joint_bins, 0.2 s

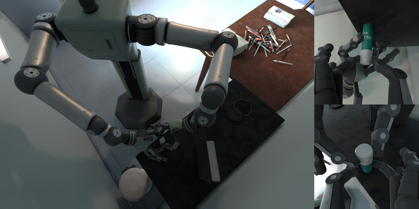R joints 102 -11 -121 67 -5 25 -169, 541 340 43, -6 79 -61, 100 8 1, 18, tips 0 -19 144, 23 77 145, 0 17 146, -23 77 145. L joints 96 82 -87 103 -61 31 -31, 541 346 91, 31 -63 -71, 89 45 0, 17, tips 0 17 144, 23 -77 145, 0 -18 146, -23 -79 145. Torso joints 808. Camera 667 372 793, -39 -9 -92, -10 99 -6

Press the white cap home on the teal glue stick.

128 128 128 129 128 127 128 7 128 128 128 128 128 128 128 128 128 128 128 128 128 128 128 128 128 128 128 6 128 132 130 128 128 128 128 122 133 128 129 128 128
